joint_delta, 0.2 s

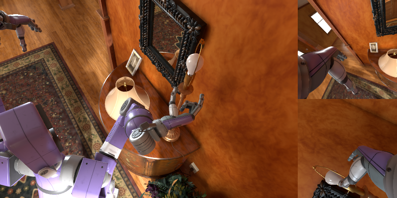R joints 105 11 31 129 -23 -103 49, 297 -478 671, 97 -9 22, -10 -99 3, 50, tips 15 2 125, 15 92 125, 7 43 74, -10 40 66. L joints 146 25 -68 52 80 -115 27, 446 193 634, 0 0 -100, -100 0 0, 96, tips 15 12 123, 21 -106 124, 4 -106 125, -13 -107 122. Torso joints 525. Camera -82 -401 1246, 50 8 -87, 20 -98 3

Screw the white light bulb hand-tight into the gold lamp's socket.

R508478505478500520530500t500499500i500500500m500500500r500500500 L499500500501500501501500
